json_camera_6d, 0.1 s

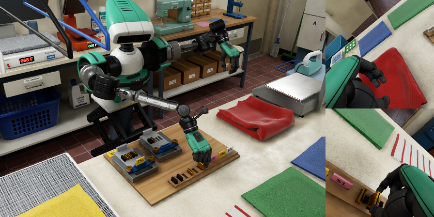R 154 214 1280, -2 87 50, 60 41 -68, 13, tips 15 27 124, 16 66 125, 7 44 65, -9 41 58, -21 40 52. L 323 -190 1576, -1 87 49, -67 -37 64, 24, tips 15 -28 124, 24 -66 125, 7 -66 125, -10 -40 66, -22 -39 60. Base. Camera 870, 2 -87 -49
{"right": {"position": [0.154, 0.214, 1.280], "rotation": [0.797, -0.291, 0.530, 0.604, 0.407, -0.685], "gripper": 0.013, "thumb": [0.015, 0.027, 0.124], "index": [0.016, 0.066, 0.125], "middle": [0.007, 0.044, 0.065], "ring": [-0.009, 0.041, 0.058], "little": [-0.021, 0.040, 0.052]}, "left": {"position": [0.323, -0.190, 1.576], "rotation": [-0.742, 0.321, -0.588, -0.670, -0.369, 0.644], "gripper": 0.024, "thumb": [0.015, -0.028, 0.124], "index": [0.024, -0.066, 0.125], "middle": [0.007, -0.066, 0.125], "ring": [-0.010, -0.040, 0.066], "little": [-0.022, -0.039, 0.060]}, "base": [0.000, 0.000, 0.000]}

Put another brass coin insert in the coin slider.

{"right": {"position": [0.148, 0.182, 1.269], "rotation": [0.796, -0.291, 0.530, 0.604, 0.407, -0.685], "gripper": 0.000, "thumb": [0.016, 0.041, 0.120], "index": [0.017, 0.053, 0.121], "middle": [0.007, 0.044, 0.063], "ring": [-0.010, 0.041, 0.057], "little": [-0.021, 0.041, 0.051]}, "left": {"position": [0.323, -0.191, 1.576], "rotation": [-0.742, 0.321, -0.588, -0.670, -0.368, 0.645], "gripper": 0.024, "thumb": [0.015, -0.027, 0.124], "index": [0.024, -0.067, 0.125], "middle": [0.007, -0.066, 0.125], "ring": [-0.010, -0.040, 0.066], "little": [-0.021, -0.039, 0.060]}, "base": [0.000, 0.000, 0.000]}
